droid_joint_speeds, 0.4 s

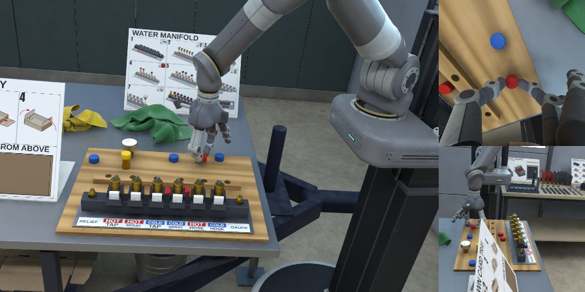R joints -28 46 -47 119 41 46 59, 514 -96 52, -1 -2 -100, -57 -82 2, 24, tips 0 -24 176, 30 113 166, 0 23 178, -30 113 167. Torso joints 836. Camera 699 988 707, -18 -85 -49, -98 15 10

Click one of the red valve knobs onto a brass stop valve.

[-0.59, -0.38, -0.33, -0.05, -0.65, 0.39, 0.29, 0.94, 0.000, 0.000, 0.000, 0.000, -0.026, 0.015, 0.000, 0.000, 0.000, 0.000, -0.020, 0.009, 0.000]
